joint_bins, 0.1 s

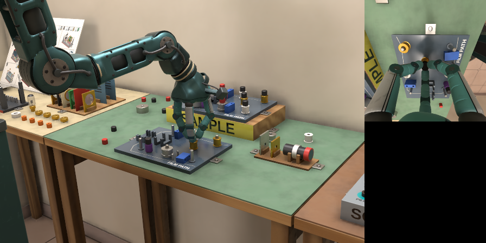R joints 26 3 94 -11 -59 -163, 423 -185 52, 1 0 -100, -76 65 0, 11, tips 0 -14 152, 12 7 152, -12 7 152. Torso joints 785. Base. Camera -523 -674 480, 82 45 -35, 46 -89 -6

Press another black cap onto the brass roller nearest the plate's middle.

128 128 128 128 128 128 0 128 133 125 123 125 124 133 125 124 128 128 128 128
